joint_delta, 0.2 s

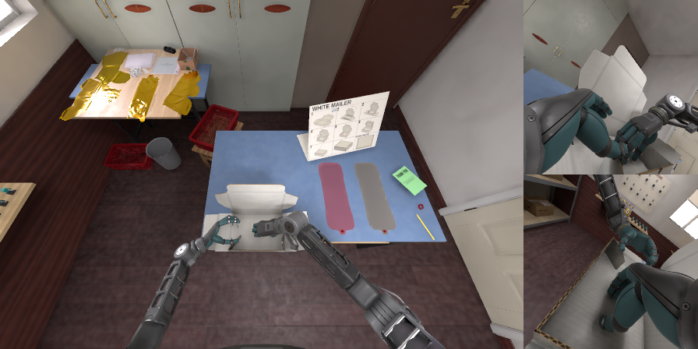R joints 2 20 -41 95 47 -62 -58, 330 -18 797, 0 -1 -100, 1 100 -1, 42, tips 15 20 124, 22 77 124, 4 75 124, -13 79 122. L joints -20 13 -5 77 127 -62 -63, 332 111 853, -1 -98 -20, -94 8 -34, 64, tips 22 -12 125, 20 -92 126, 5 -92 125, -7 -91 121. Torso joints 496. Base. Head 0 64. Camera 223 0 1639, 44 0 -90, 0 -100 0

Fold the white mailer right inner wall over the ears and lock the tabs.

R497502495496478498509505t499497501i499501501m500502501r500500500 L497502502497499504504511t493511500i500500500m499499500r495497500 T498 B500500500
